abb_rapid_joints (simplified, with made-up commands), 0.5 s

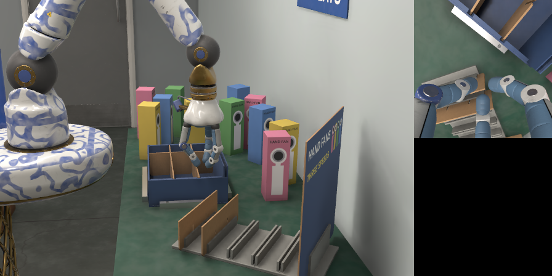R joints 11 25 -5 120 3 36 -22, 439 -105 140, 1 -1 -100, 100 7 1, 16, tips 0 -16 147, 14 8 147, -14 8 147. Torso joints 580. Base. Camera 244 -1251 569, 17 94 -31, 98 -17 0
MoveAbsJ [10.7,24.6,-5.3,119.7,3.4,35.5,-22.0], v10, fine, tool0;
g_MoveTo 16.2;
Set_thumb [0.0,-16.4,146.6];
Set_index [14.1,8.2,146.9];
Set_middle [-13.5,7.8,146.9];
Set_torso [580.4];
Set_base [0.0,0.0,0.0];

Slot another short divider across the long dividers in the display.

MoveAbsJ [28.2,33.2,-1.5,108.0,1.2,38.7,-50.9], v300, fine, tool0;
g_MoveTo 16.6;
Set_thumb [0.0,-16.3,146.5];
Set_index [14.7,8.3,146.4];
Set_middle [-13.7,7.7,146.9];
Set_base [-0.1,0.0,0.0];
